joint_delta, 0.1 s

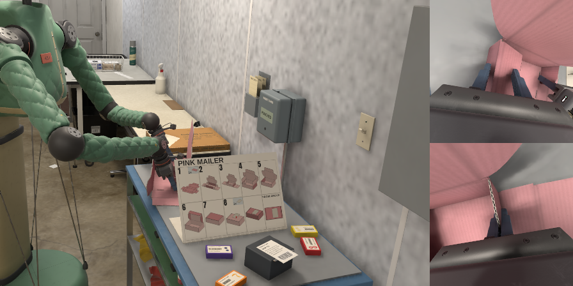R joints 57 35 -91 102 35 -64 66, 740 -61 26, 41 9 -91, 23 -97 0, 2. L joints 14 35 -40 118 15 -69 70, 678 144 79, 60 -17 -78, 21 -91 36, 44. Torso joints 857. Base. Camera 1149 -1908 893, -12 94 -33, 99 15 6

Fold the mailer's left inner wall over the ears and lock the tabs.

R499497498492510502494498 L500500500501500500500499 B500500500
